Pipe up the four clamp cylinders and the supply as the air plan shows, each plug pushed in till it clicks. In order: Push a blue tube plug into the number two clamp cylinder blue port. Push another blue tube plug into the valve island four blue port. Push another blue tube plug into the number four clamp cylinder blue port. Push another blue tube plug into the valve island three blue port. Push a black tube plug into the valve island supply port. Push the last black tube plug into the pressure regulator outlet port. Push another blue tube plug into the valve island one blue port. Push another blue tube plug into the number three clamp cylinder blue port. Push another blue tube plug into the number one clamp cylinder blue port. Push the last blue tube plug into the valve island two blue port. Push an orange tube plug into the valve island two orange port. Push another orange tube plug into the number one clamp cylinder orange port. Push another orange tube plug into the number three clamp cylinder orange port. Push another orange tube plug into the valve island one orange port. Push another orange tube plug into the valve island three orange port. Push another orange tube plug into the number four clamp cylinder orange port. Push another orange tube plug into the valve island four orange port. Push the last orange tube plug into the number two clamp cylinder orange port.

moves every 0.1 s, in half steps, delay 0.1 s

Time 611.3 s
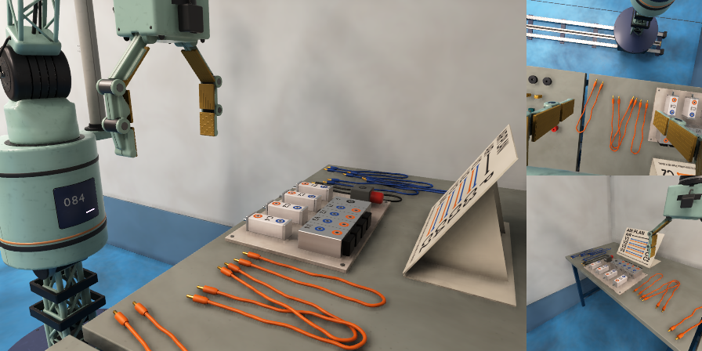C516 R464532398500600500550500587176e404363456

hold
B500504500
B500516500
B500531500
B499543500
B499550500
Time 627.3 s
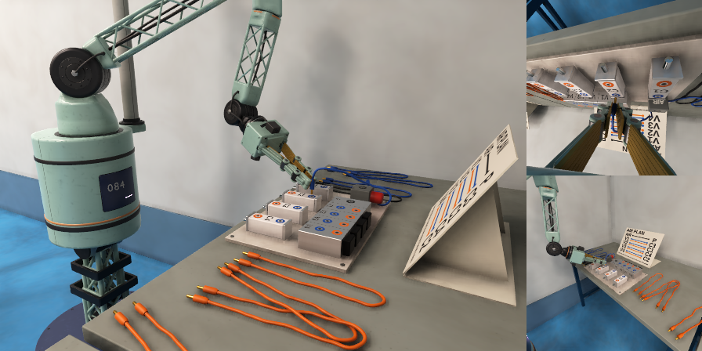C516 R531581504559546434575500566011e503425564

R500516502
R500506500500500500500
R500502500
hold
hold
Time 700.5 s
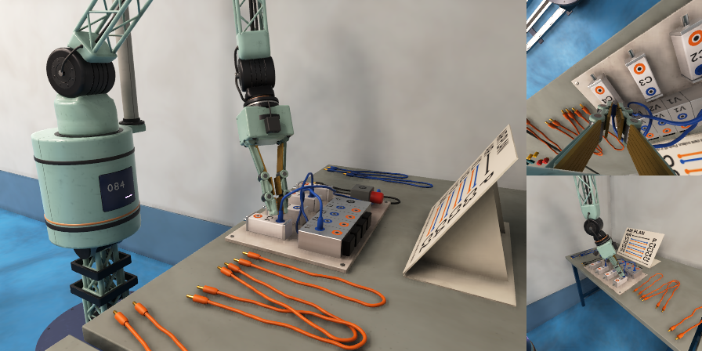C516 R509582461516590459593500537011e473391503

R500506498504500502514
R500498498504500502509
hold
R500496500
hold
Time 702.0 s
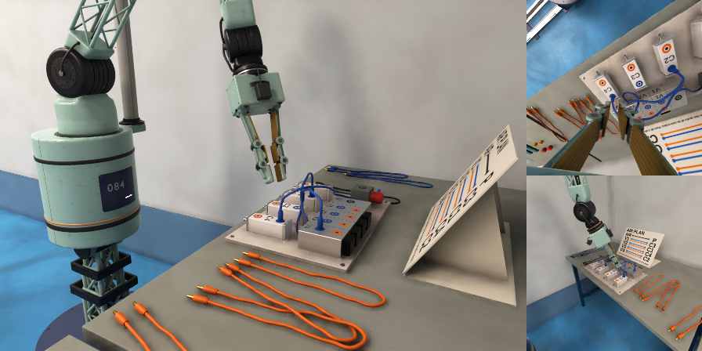C516 R507558468525588460592492539020e451371512

R545440545522510482530
R559462549528512483500
R565478551532512485500
R567488551534512487500
R571494551536510487500
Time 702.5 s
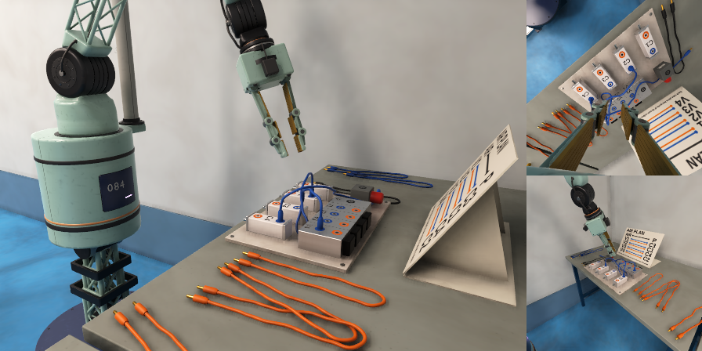C516 R519549480533591476593473526042e442365516

R573492553538510489500
R575492551538510491500
R575488553540508493500
R575488553540508495500
R575492551540508495500
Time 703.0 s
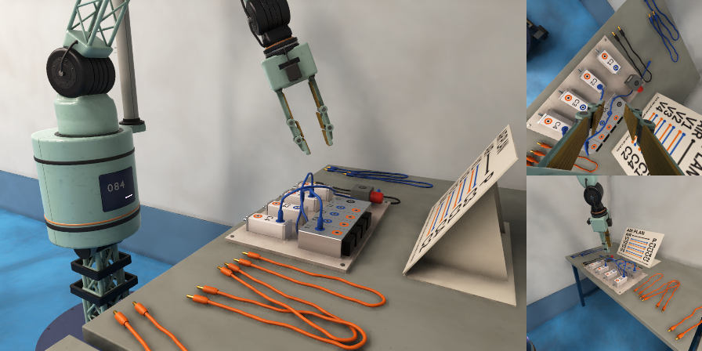C516 R537549495538593501592462505050e446369513

R575496553540508495500
R575496553540508497500
R575498553540506497500
R575500553540506499500
R575500551540504499500
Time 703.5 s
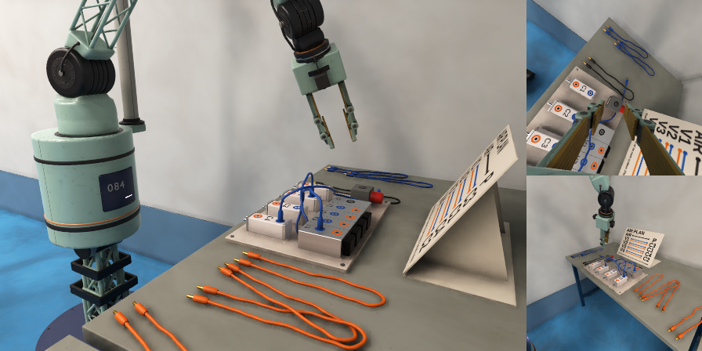C516 R556548509538588528592465485050e457376508

R575504553540504499500
R575508553542504501500
R575522553542502503500
R573538551540500505500
R571554551540500505500
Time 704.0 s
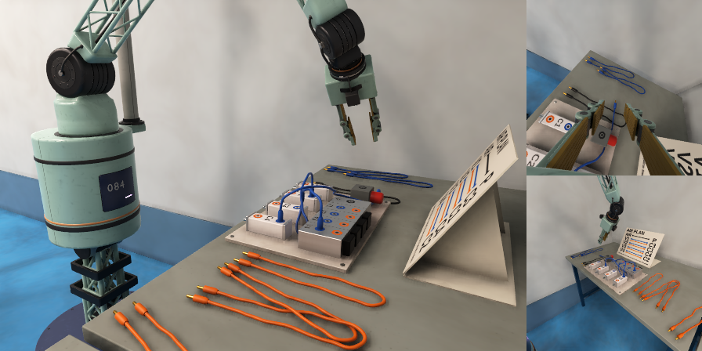C516 R576551523534577554594478472050e474392502

R569562549538500505500
R565574545534500507500
R555580539530500507500
R539584527524502504500
R522582514516502502500
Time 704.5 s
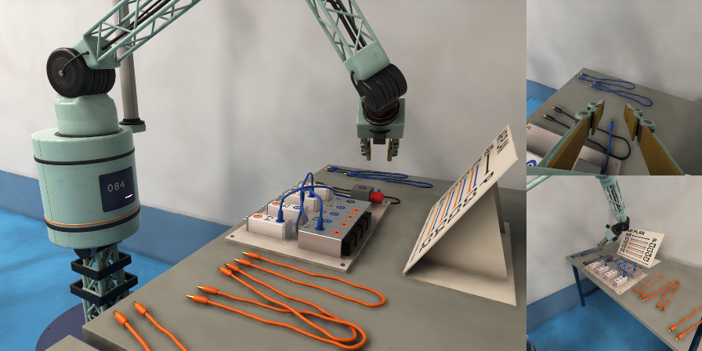C516 R593571536525561575596498470050e500428495

R510568506508502502500
R504552500504504500500
R500528500
R500514498
hold
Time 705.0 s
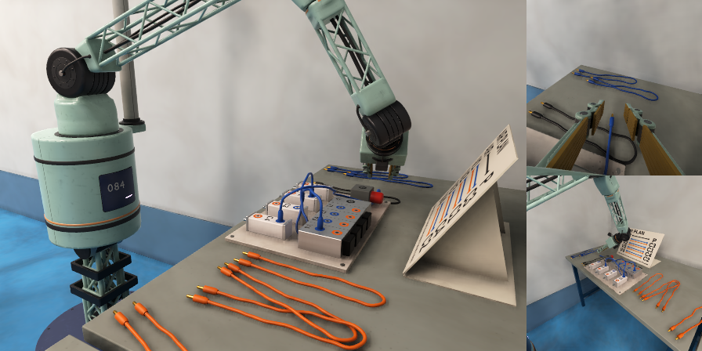C516 R594583537525558578595500469050e505439493

hold
hold
hold
hold
R500518500500500502472
R500538500498500502500
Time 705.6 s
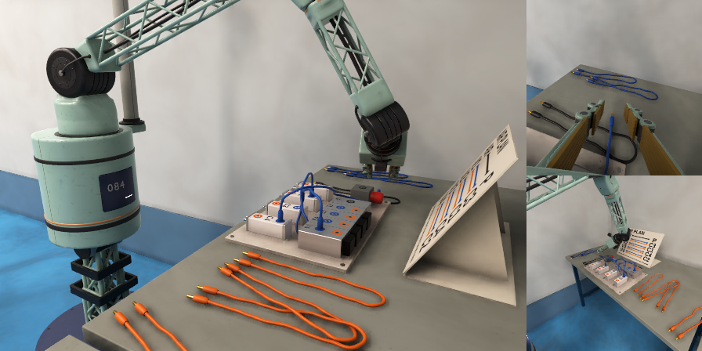C516 R594583536526558577595500469050e505439493

R502548500
R500542500
R500532500
R500526500
R500514500
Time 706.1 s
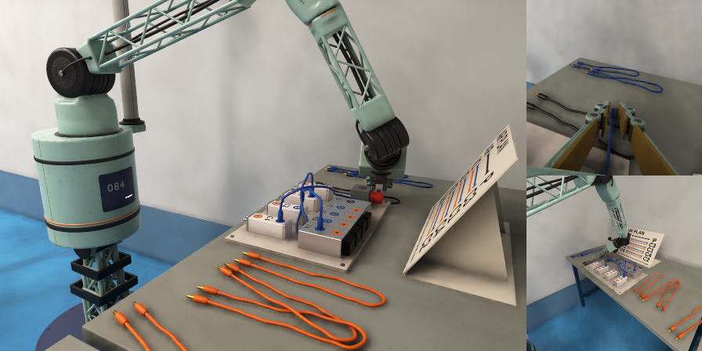C516 R594593536525559577595500469022e509447492

R500508500
hold
hold
hold
R500498500500500500478
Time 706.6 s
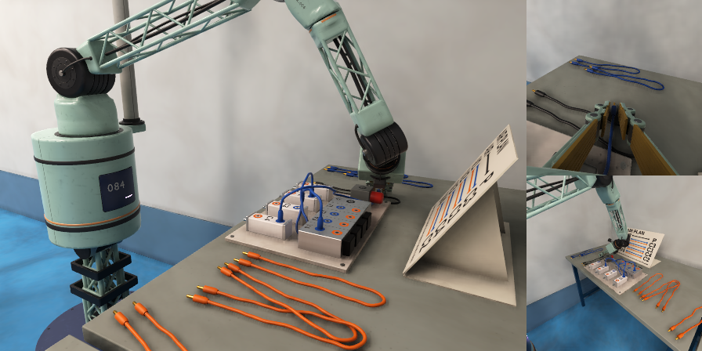C516 R594596537525559577595500469022e509448492

hold
hold
hold
hold
hold
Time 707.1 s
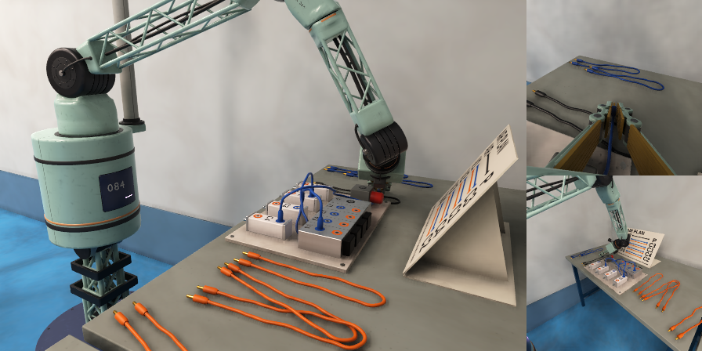C516 R594595537525559577595500469011e509448492

hold
hold
R502482496
R502462488
R505442468492504506500
R509434448484506512500
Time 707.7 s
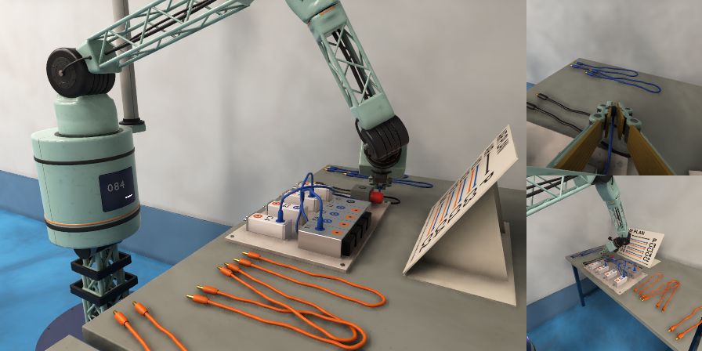C516 R594590535526559576595500468011e508445492

R511442434476508518500
R515458428472512523500
R517468428470512525500
R515468428468512525500
R505472430466514525500
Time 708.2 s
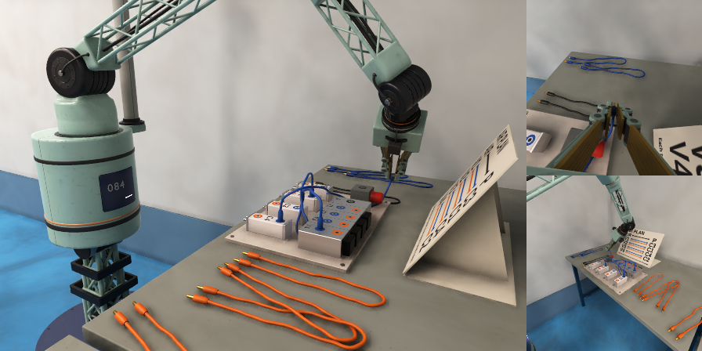C516 R598577516520577560590510458011e501430493

R495472434464514523500
R479470438464514523500
R465472445466514525500
R453474449467514527500
R447476451467512527500
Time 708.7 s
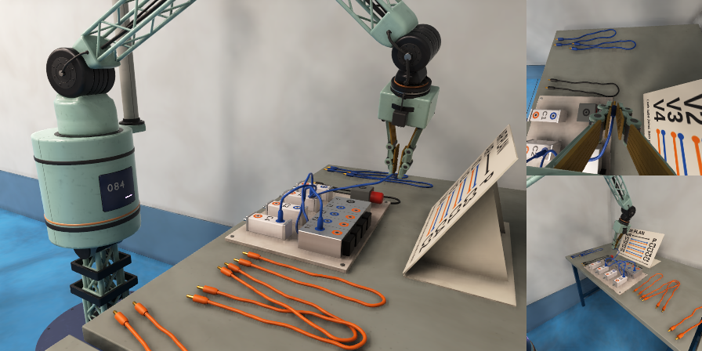C516 R593569500509593535581514443011e496420497

R443476453467512527500
R445478453467512527500
R445478453467512529500
R443480451467512529500
R443478451467512529500
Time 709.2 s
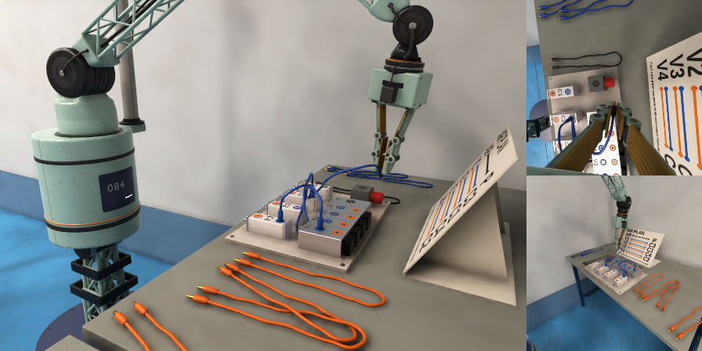C516 R577562485489599506569512429011e492411505

R445480451467512527500
R445482451467512529500
R443482451469514529500
R441486449469514529500
R437492445469512527500
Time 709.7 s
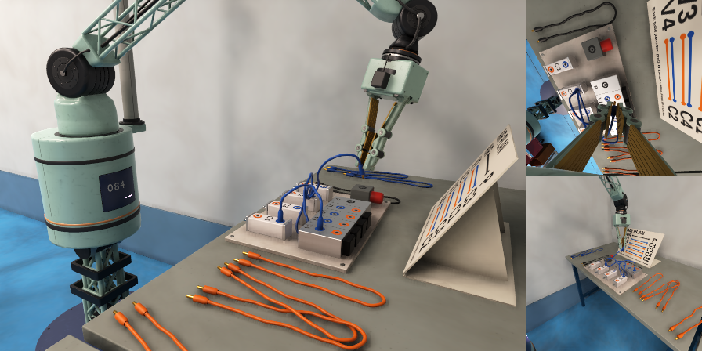C516 R563557473470594486558506419011e493411508

R431512439474508522500
R427534437482506516500
R437556447490502510500
R453564463
R472560477
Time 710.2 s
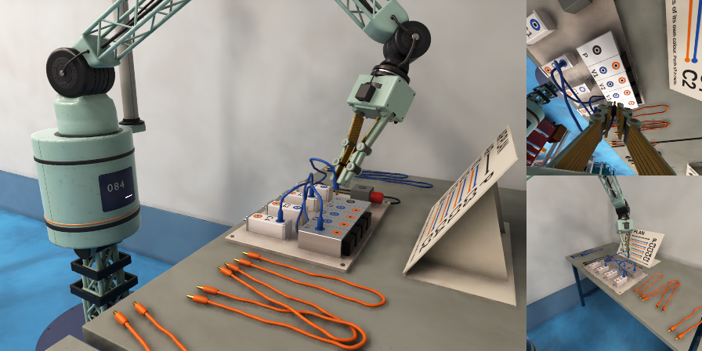C516 R546565458456586474552501415011e495415504

R482546488
R492528496
R496512498
R500502500500500498500
R500500500
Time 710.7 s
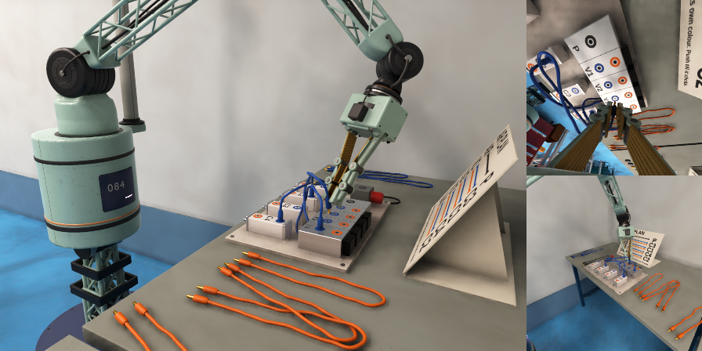C516 R542573455456586473553500415011e497420502

hold
hold
hold
R500512500
R498524500
R498530500
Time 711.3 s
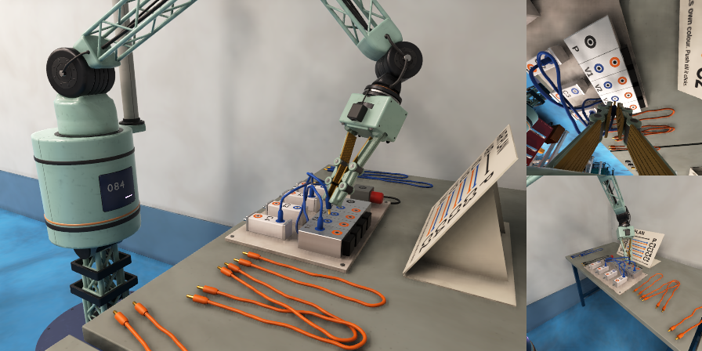C516 R542574455457586473553500415011e497420501

R498526500
R500516500
hold
hold
R500500500
